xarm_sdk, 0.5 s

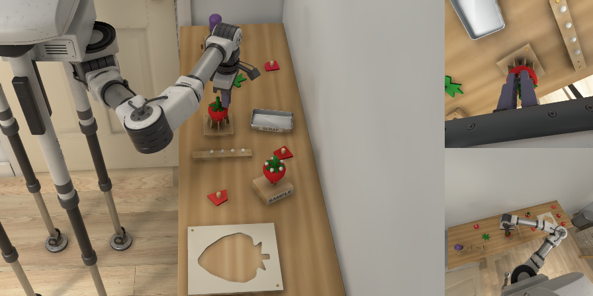R 589 16 107, -1 1 -100, -25 -97 -1, 8. Base. Camera 603 -1155 1133, -2 69 -72, 100 2 -1
arm.set_servo_cartesian([589.3, 15.9, 107.3, -179.6, 0.6, -14.6])
arm.set_gripper_position(61)
base.move(0.0, 0.0, 0.0)

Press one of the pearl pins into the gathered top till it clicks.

arm.set_servo_cartesian([589.4, 15.8, 92.6, -179.5, 0.5, -14.6])
arm.set_gripper_position(3)
base.move(0.0, -0.1, 0.0)
